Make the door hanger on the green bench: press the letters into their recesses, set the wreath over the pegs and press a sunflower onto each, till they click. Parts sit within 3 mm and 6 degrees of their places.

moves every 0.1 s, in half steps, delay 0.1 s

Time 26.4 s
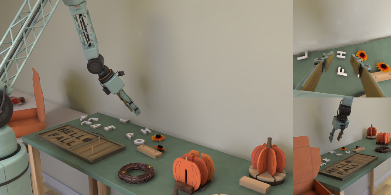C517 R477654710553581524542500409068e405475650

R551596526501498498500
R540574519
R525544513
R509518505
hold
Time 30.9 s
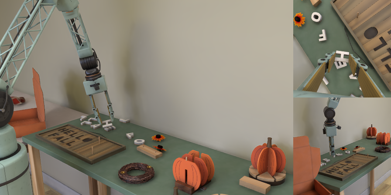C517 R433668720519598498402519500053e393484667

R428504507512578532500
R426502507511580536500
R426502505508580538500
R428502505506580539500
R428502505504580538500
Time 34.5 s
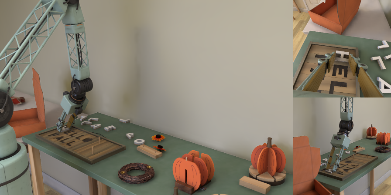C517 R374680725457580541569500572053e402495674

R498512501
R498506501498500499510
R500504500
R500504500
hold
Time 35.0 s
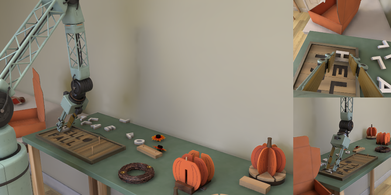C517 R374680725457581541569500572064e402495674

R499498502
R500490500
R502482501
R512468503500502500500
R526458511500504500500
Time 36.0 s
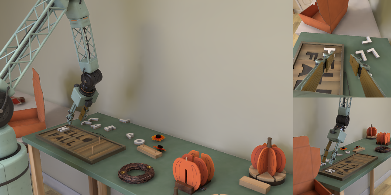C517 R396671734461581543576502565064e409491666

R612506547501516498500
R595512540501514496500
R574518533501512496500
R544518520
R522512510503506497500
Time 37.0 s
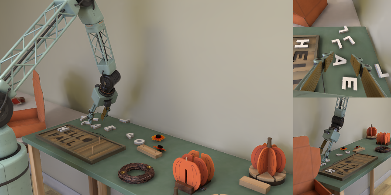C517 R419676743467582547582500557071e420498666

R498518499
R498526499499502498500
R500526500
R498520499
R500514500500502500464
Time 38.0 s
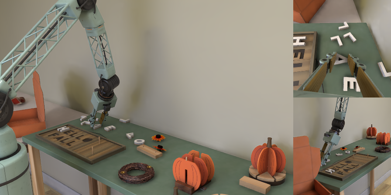C517 R418682743469582548584500555046e421502669

hold
hold
hold
R499492498
R495480495500498500500
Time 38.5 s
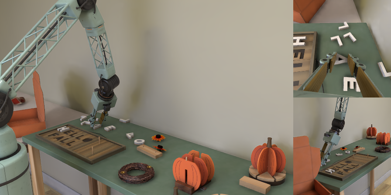C517 R418682743469582548584500555045e421502669

R482460483500496500500
R467450468500494500500
R442456445501492502500
R423474425501490504500
R410492413499486504500
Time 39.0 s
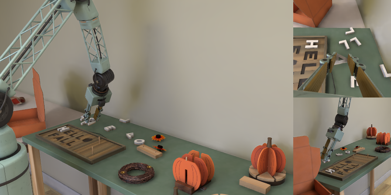C517 R407672732467582548581498559045e414490662

R405498408497484503500
R401504405497484503500
R401504405497484503500
R408504411497484503500
R418508422497484503500
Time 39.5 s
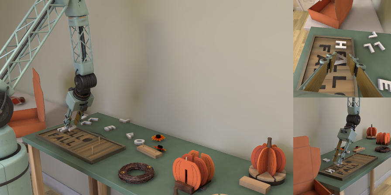C517 R383671708463582544574498567045e408485660

R438518440497486503500
R459528460497490503500
R479528480
R491522494
hold
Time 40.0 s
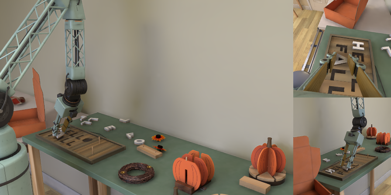C517 R374677699459582540569499572045e408489665

hold
hold
R500504500
R500508500498498499500
R500508500
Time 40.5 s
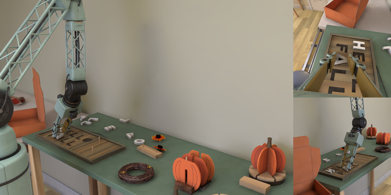C517 R374678699459582540569500573045e408490666

R500506500
R500506500
R500508500
R500508500
R500510500
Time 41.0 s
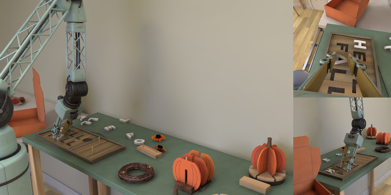C517 R374679699458582539568500573045e409492667

R500516500
R500522500
hold
hold
R498514499
R498506499498500499510
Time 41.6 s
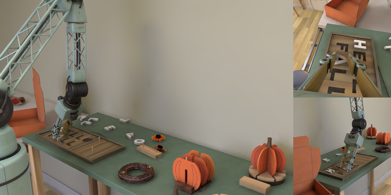C517 R374679699458582540569500573045e410492667

hold
hold
hold
R500498500
R500490500
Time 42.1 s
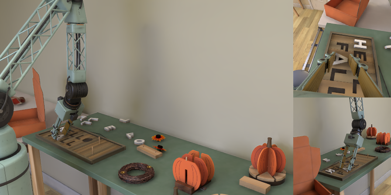C517 R374680699458582539569500573055e409493667

R503478503
R516462509499504502500
R536456520501506502500
R567468537501508502500
R594486550501510504513
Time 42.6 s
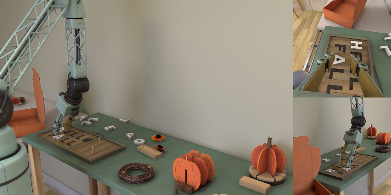C517 R377673701459582540570501571055e408486661

R614498560501512504500
R623500565503512503500
R625500567502512499500
R626500569502512499500
R622500568501510496500
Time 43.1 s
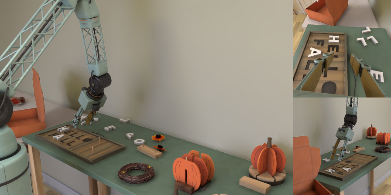C517 R409672718460581544577503564068e423491655

R623502566502510494500
R607512558502508492500
R586520548502508492500
R555520534
R526514517
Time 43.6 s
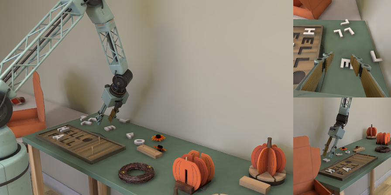C517 R436674732464582545580502560068e433499657

R509508506
hold
hold
hold
R500508500501502498500
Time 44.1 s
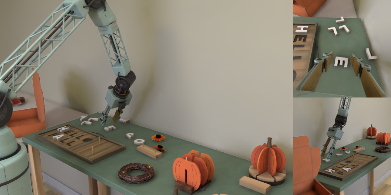C517 R438676733466582546581500559068e433500657

R500516500
R498524501
R500526500
R500522500
R500514500500502500475
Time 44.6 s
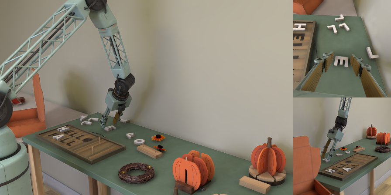C517 R438681733467582546581500559068e435504659

hold
hold
hold
hold
hold
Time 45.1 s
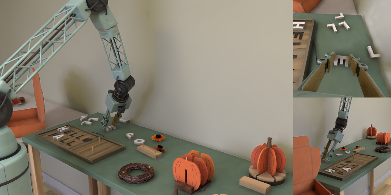C517 R438682733467582547581500558054e435504660

hold
hold
hold
R500492500
R494482498
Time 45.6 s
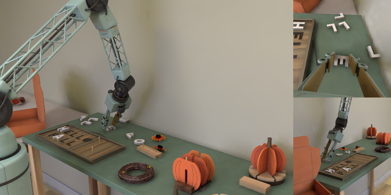C517 R438682733467582547581500558053e435504659

R479462494500498500500
R459450489500496500500
R428456483499494502500
R403474476499492504500
R385492473499490504500
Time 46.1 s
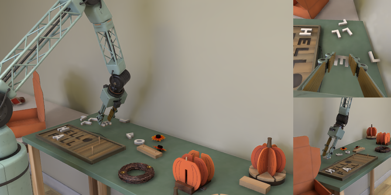C517 R427672731466582546580499560053e425493657

R374498468499488504500
R370500467499486504500
R374500468499484504500
R384504471499484504500
R395508474499486502500
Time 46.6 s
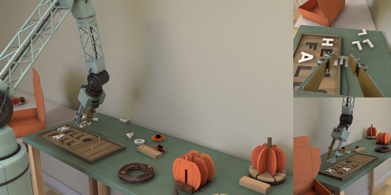C517 R395671722462582543574499568053e410488662

R422518481499490502500
R451526489499492502500
R478526496
R492520498
hold
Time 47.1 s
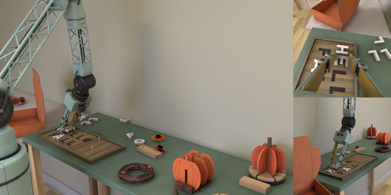C517 R381676719459582540569500572053e406491668

hold
R500500500498500499500
hold
hold
R499500502
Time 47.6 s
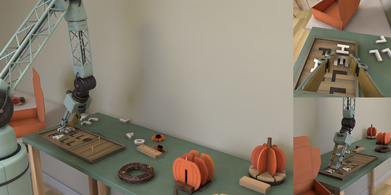C517 R381677719459582539569500572053e406491668

R499504502
R499506502
R500506500
R500506500
R500508500
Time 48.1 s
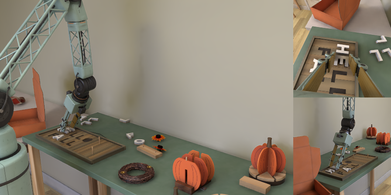C517 R381678719459582539569500572053e406492669

R500510500
R500510500
R500514500
R500520500
R500520500500500500500
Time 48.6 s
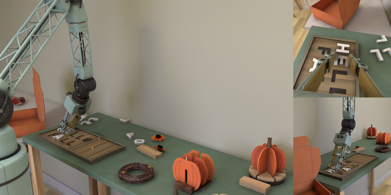C517 R381679719459582540569500572053e407494670

hold
hold
R499524502
R500528500
R500532500
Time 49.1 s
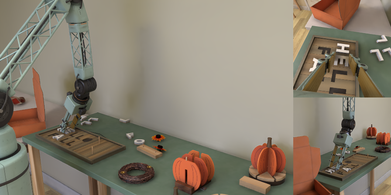C517 R381679719458582540569500573053e407494670

R499536502
hold
hold
R498524501
R498516501
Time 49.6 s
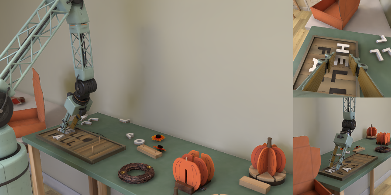C517 R381680719458581541569499572053e409495670

R498510501
R498504501497500497510
hold
hold
R500502500
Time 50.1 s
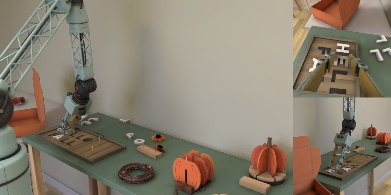C517 R381680719458581541569499572057e408494670

hold
R500492500
R501482502
R503466513501500502500
R505456528501498502500
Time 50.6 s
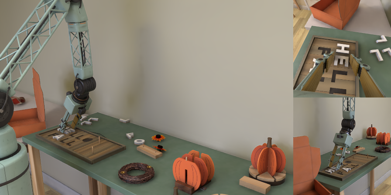C517 R381677719459582540569500572064e406491668

R510466556503494505500
R512482584504490507505
R518498609504488507500
R519500621504486507500
R521498628505484505500
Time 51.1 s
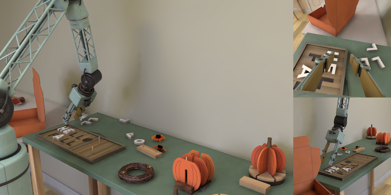C517 R384671739452579538563502577069e405495672

R523502629505484504500
R520502626506484500500
R519504621505486497500
R517514606503490495500
R513522582504492495500
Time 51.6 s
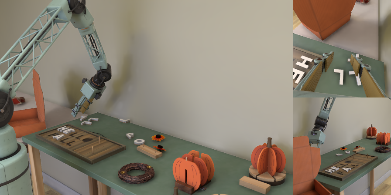C517 R390672771446579528550503587069e405511685

R507522552505496495500
R505516528
hold
hold
hold
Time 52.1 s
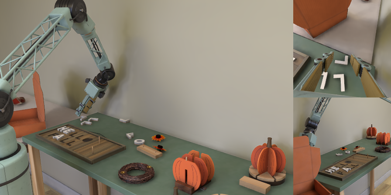C517 R391676780447580527546501589069e405517689

R500508500
R500518500
R500526500
R500526500
R500522500
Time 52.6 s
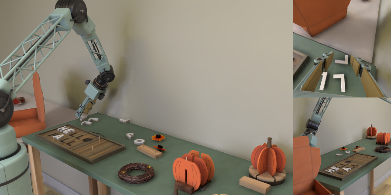C517 R391679780447580528547500588069e406519691

R500514500501502498475
R501506498
hold
R502500501500500500500
hold
